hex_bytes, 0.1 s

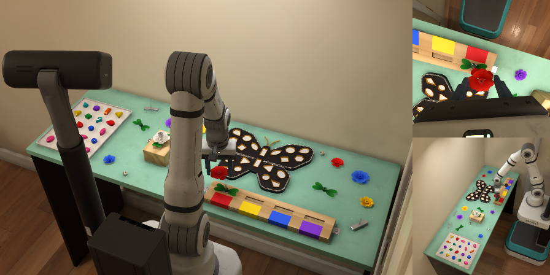R -20 1166 1157, 0 100 1, -100 0 9, 57. Base. Camera 1267, -4 66 75, 100 5 0

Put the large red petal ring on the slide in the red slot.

8257CA846800800800951800800800
